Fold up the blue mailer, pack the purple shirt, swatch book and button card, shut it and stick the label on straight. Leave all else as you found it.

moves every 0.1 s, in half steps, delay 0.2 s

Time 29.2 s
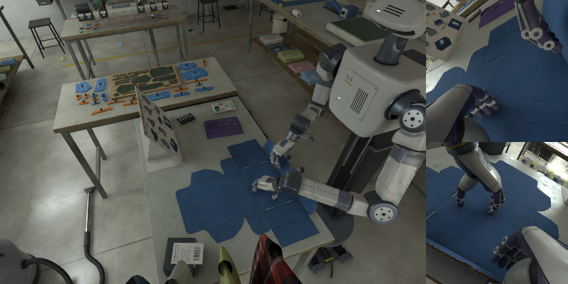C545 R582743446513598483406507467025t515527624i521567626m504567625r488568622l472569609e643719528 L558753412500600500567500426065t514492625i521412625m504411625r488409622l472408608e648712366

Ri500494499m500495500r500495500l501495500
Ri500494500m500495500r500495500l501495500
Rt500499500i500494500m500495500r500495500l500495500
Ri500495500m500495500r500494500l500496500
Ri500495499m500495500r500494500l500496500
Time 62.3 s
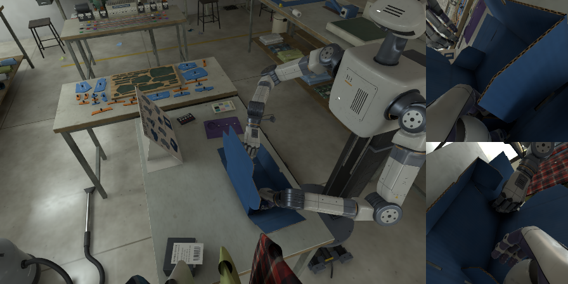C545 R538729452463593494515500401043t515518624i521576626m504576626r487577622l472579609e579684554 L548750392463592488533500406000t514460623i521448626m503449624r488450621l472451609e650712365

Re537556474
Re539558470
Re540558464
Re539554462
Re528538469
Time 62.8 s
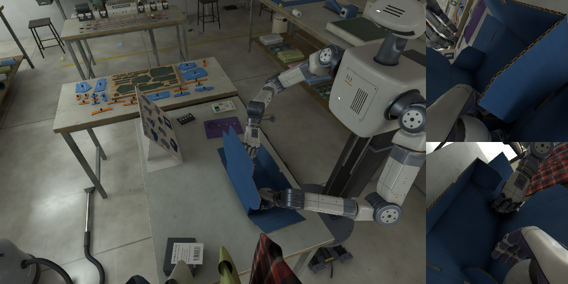C545 R538729452463593494515499401043t515518624i521576626m504576626r487577622l472579609e586694550 L548750392463592488533500406000t514460623i521448626m503449624r488450621l472451609e650712365

hold
hold
hold
R483526493500498500500
R469548486500496500500t500501500r500499500l500499500 Lm502515491l501502500
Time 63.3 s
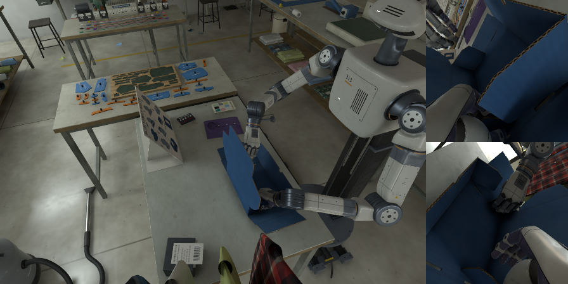C545 R538729452463593494515500401043t515518624i521576626m504576626r487577622l472579609e592702544 L548750392463592488533500406000t514460623i521448626m503449624r488450621l472451609e650713365

R464560483
R467552486500496500500i500498500m500499500r500497500l500497500
R478544491500496500500t501506499i500495499m500497499
R482536497500496500500t500505500m500495500r500496500l500496500 Lm501514492
R486530498500496500500t501513498i499493499m500496499r500497500
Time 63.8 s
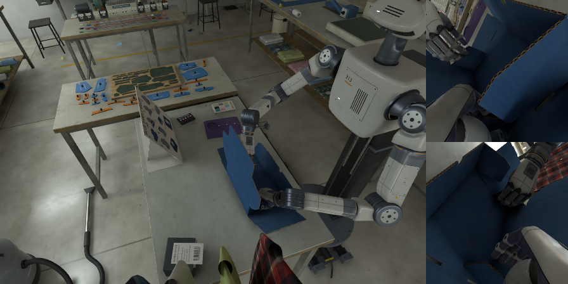C545 R531739449463593493518500402041t515519624i521575626m504575626r488575622l472577609e591703540 L548750392463592488533500405000t514460623i521448626m504449624r488450621l472452609e650713365

R488526498500496500500t500502500i500496500m500496500r500496500l500495500
R487526500500494500500t500504499i500498500r500496500
R489524501t501515496i500492498m500494499
R492516500t500503500i500498500m500499500r500499500 Lm502515491
Rt501512497i500493499m500496499
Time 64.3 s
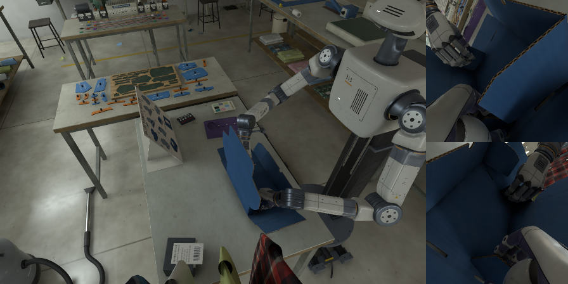C545 R528746449464593492522500402026t515528623i521568625m504569625r488569622l472571609e590704538 L548750392463592487533500405000t514460623i521448626m504449624r488450621l472452609e650713365

R498502499t499490503i500505502m500501501
Ri500504501
hold
Rm500501500
Rt500505500i500495500m500495500r500495500l500495500
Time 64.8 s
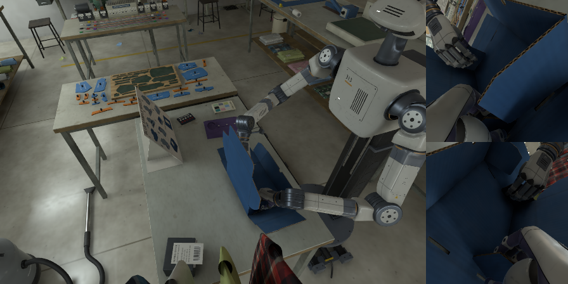C545 R528747449464593491522499402024t515528624i521567625m504567625r488568622l472571609e590704538 L548750392463592488533500405000t514460623i521448626m503449624r488450621l472452609e650713365

Ri500495500
Ri500495500m500495500r500495500l501495500
Rt500504500i500495500m500494500r500495500l501495500
Rt500504500i500495500m500494500r500495500l500495500
Rt500504500i500495500m500494500r500495500l500495500
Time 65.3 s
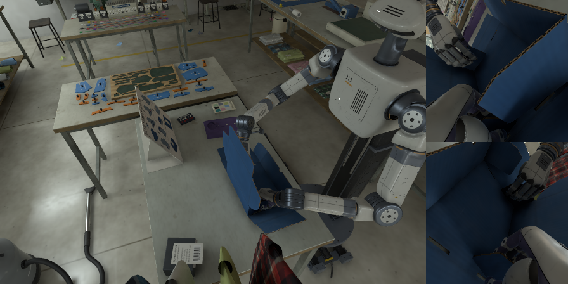C545 R528747449464593491522499402015t515532624i521562625m504562626r488563622l472565609e590704538 L548750392463592488533500405000t514460623i521448626m503449624r488450621l472452609e650713365

Rt500504500i500494500m500494500r500495500l500495500
Rt500504500i500499500m500494500r500495500l500495500
Rt500504500m500500499r500495500l500495500
Rt500504500m500501499r500495500l500495500
Rt500505500
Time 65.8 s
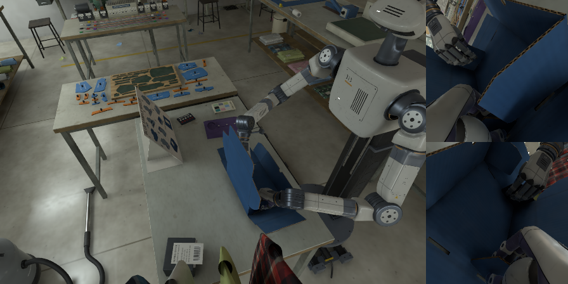C545 R528747449464593491522499402002t515538624i521556626m504554626r487555622l472557609e590704538 L548750392463592488533500405000t514460623i521448626m503449624r488450621l472452609e650713365

Rt501508497i500494498m500495499r500498499l500496500
Rt503524488i499485494m500491496r501495498
Rt505537477i498478490m501487494r501493497l501498499 Lt504463478i498528484m502515490r500502499l502502499
R498502499500500500500t506540474i498478489m501487493r501493497l501497499
R498500499t506539475l501497499
R498506501500496500500r501493497l501498499 L501512496t502480492i499515494m501508496r500501500l500501500
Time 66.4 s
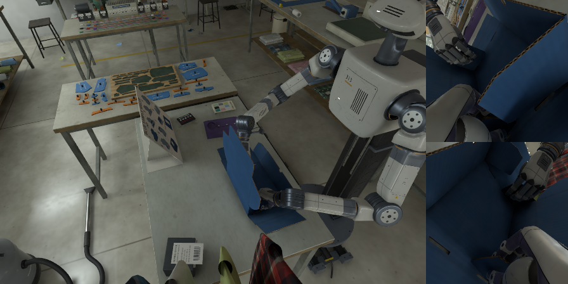C545 R528747449464593491522500402000t516542624i521554625m504554625r487553622l472552610e590704538 L548750392463592488533500405000t514460623i521448626m503449624r488450621l472452609e650713365

R494518505500490500500l501498499 L501510496t500499500i501500500m499500500r501500500l499500500
R493526508500488500500t505538476 L499506496t500502500i500498500m499498500r500498500l500498500
R493530510501490498500 L499504496t500504500i500496500m499496500r500495500l500496500
R493532510502494499500 L499498498t500501499i500500499m500500499r500499500l500499500
R493532508 L499492498t500502499i500499499m500498499r500498500l500498500
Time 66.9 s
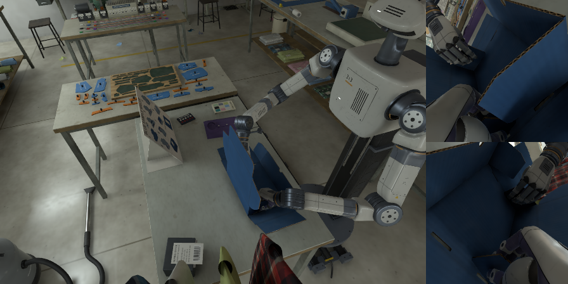C545 R528748449463592488528499404000t516543623i522555625m504553625r487551622l472551609e589703538 L548750392463592487533500405000t514462624i521446626m503447625r488449621l472451610e650713365

L502480499t501508500i500489499m500490499r500491500l500486500
R493532508503500497500 L507464498t501508501i500488499m500487500l501484500
L515450500501498498500t501509502i500488499m501488501r500490500l501486500
L518442501i500496500m501495501r500492500l501492499
L521438500502496499500t500506501i500497501m501496501r500492500l500494499
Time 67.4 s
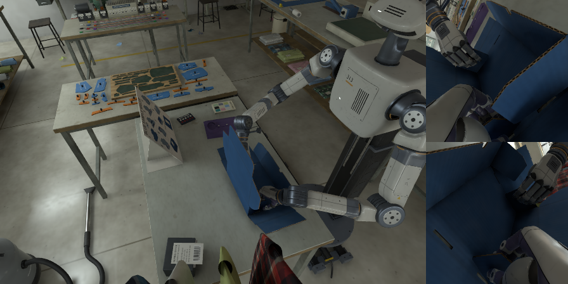C545 R528748449463592487531499405000t516543623i521555625m504553625r487551621l472550608e588703538 L551745392464592488533500406021t515470623i521434625m503435624r488438621l472435610e651712363

L523442494505494497500m500498500
L522450482511490493500t500505500i500497500m500496500r500495500l500495500
L522464469516484488500
L521474458524478484500t500504500i500496500m500496500r500496500l500496500e521496492
L520478454528476484500
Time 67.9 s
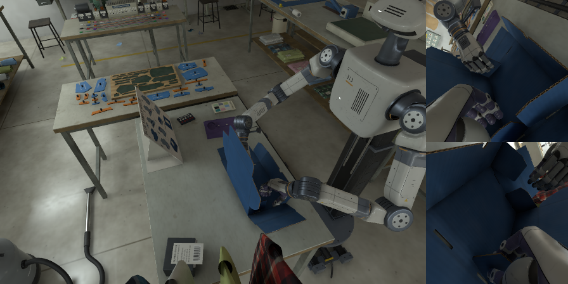C545 R528748449463592486532499405000t516543623i521555625m504553625r487551621l472550608e588703538 L557730390467594490538504408034t515478625i521429625m504429625r488428621l472426609e654710359

L519480451528474484500t500504500i500496500m500496500r500496500l500496500
L522482450527474481500
L522480448529474482500t500505500i500496500m500496500r500496500l500496500
L522480450528474484500t500503500
L522482450528474484500t500504500i500496500m500496500r500496500l500496500
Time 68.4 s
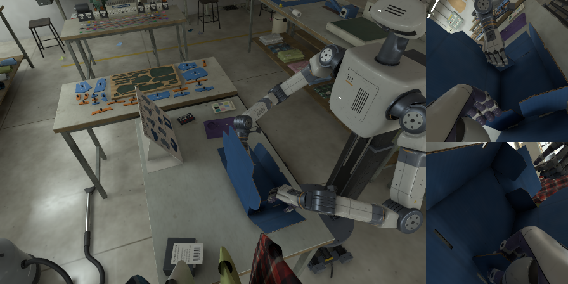C545 R528748449463592486532499405000t516543623i521555625m504553625r487551621l472550608e588703538 L565724379480598506558517420044t515482625i521424625m504423625r488423621l472421609e660709356

L522484450526474483500
L523488453526472485500t500505500i500496500m500496500r500495500l500497500
L525494453525470487500m500497500l500497500e534504506
L526502456524468491500t501505500i500495500m500495500r500495500l500495500
L526508458521468492500
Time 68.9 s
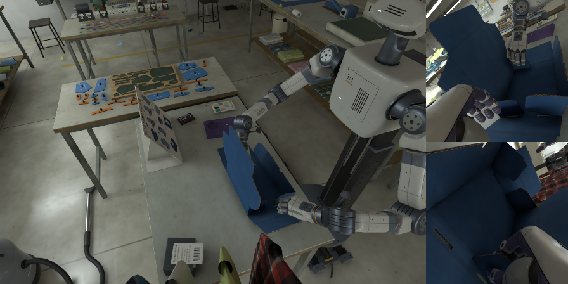C545 R528748449463592487532499405000t516543623i521555625m504553625r487551621l472550608e588703538 L572720368488596526576525441055t514488625i521418625m504418625r488417621l472416609e667708353

L525514460519468493500t500505500i500495500m500495500r500495500l500495500
L527518460518466495500t500504500
L528522463518464497500t500505500i500495500m500495500r500495500l500496499
L530526463517462499500t500504500
L527526466517462499500t500505500i500495500m500495500r500495500l500495498
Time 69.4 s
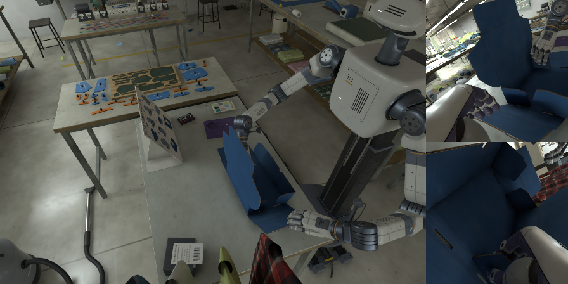C545 R528748449463592487532499405000t516543623i521555625m504553625r487551621l472550608e588703538 L580722358483591539590530469068t515495625i521412626m504412625r487411621l472410609e678710358

L526530470517462499500
L521534479517464499500t500505500i500495500m500495500r500495500l500496498
L517540493515464498500
L510546509515464500500t500505500i500495500m500495500r500495500l500496498
L503552524514464502500e521520596
